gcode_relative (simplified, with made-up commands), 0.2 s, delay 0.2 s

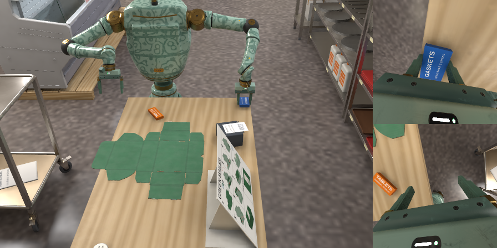R 415 -238 138, 34 0 -94, 1 -100 0, 110. L 347 512 17, -1 0 -100, -1 -100 0, 56. Base. Camera 2179 317 1176, -81 -7 -58, -5 100 -4

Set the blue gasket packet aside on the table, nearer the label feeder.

T2 G91 G1 X-0.3 Y-0.8 Z-0.2 A-0.2 B-0.2 C0.0 S77.9
